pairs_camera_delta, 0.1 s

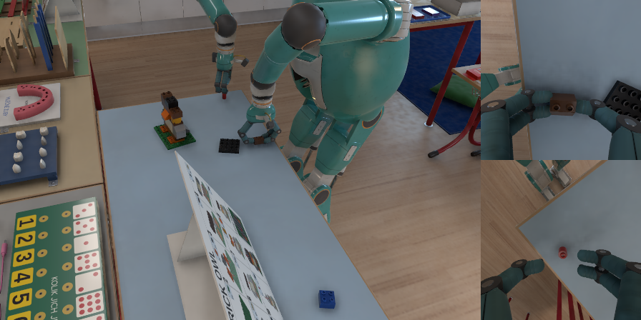R -56 -261 1471, -4 76 65, -22 63 -74, 44, tips 0 -31 129, 12 30 130, -12 30 130. L 59 -57 1295, -3 76 65, -95 17 -24, 26, tips 0 24 128, 12 -19 129, -12 -19 130. Base. Camera 804, 3 -76 -65

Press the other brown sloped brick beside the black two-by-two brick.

R: position x=+0 y=+0 z=+0 grip=+1 thumb thumb_x=+0 thumb_y=+0 thumb_z=+0 index index_x=+0 index_y=+1 index_z=+0 middle middle_x=+0 middle_y=+1 middle_z=+0 | L: position x=-24 y=-14 z=-11 rotation rx=+0.0 ry=-0.8 rz=-0.7 grip=-15 thumb thumb_x=+0 thumb_y=-17 thumb_z=-8 index index_x=+0 index_y=+14 index_z=-6 middle middle_x=+0 middle_y=+14 middle_z=-6 | base forward=+0 left=+0 turn_left=+0.0
